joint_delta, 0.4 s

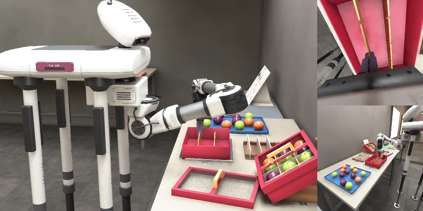R joints 17 108 -79 131 -69 86 27, 451 272 936, 0 -1 -100, 100 -3 0, 2. Torso joints 572. Base. Camera 493 -1426 1481, -13 96 -24, 99 13 -1

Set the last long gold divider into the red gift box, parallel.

R495485458514460476509498 B500500500
